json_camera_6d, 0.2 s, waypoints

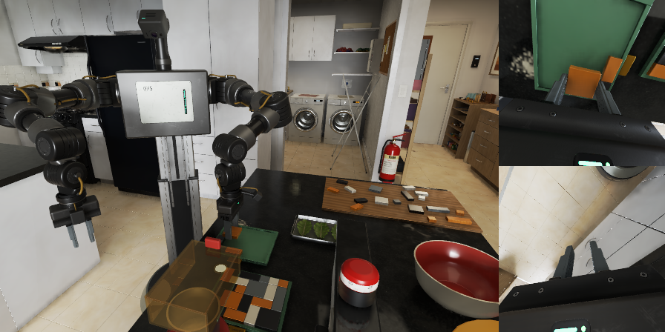R -476 212 792, 0 93 36, 79 -22 57, 30. L -58 214 915, 0 93 36, -30 35 -89, 51. Base. Camera 1496, 0 -93 -36
{"right": {"position": [-0.476, 0.212, 0.792], "rotation": [-0.608, -0.288, 0.740, 0.794, -0.224, 0.565], "gripper": 0.030}, "left": {"position": [-0.058, 0.214, 0.915], "rotation": [0.954, 0.106, -0.281, -0.300, 0.347, -0.888], "gripper": 0.051}, "base": [0.000, 0.000, 0.000]}

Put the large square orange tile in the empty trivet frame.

{"right": {"position": [-0.476, 0.212, 0.792], "rotation": [-0.608, -0.287, 0.740, 0.794, -0.223, 0.565], "gripper": 0.030}, "left": {"position": [-0.056, 0.229, 0.922], "rotation": [0.951, 0.110, -0.288, -0.308, 0.347, -0.886], "gripper": 0.047}, "base": [0.000, 0.000, 0.000]}
